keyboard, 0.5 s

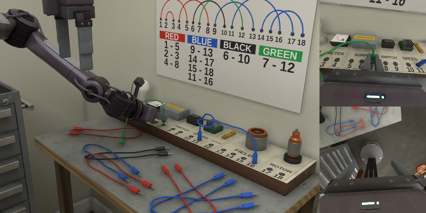R -156 133 634, 0 100 0, 52 0 -85, 110. L 9 439 1109, 66 44 61, 68 0 -74, 11. Base. Camera 512, 0 34 94, 100 0 0

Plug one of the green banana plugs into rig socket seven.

L> a1 f5 s1 x11
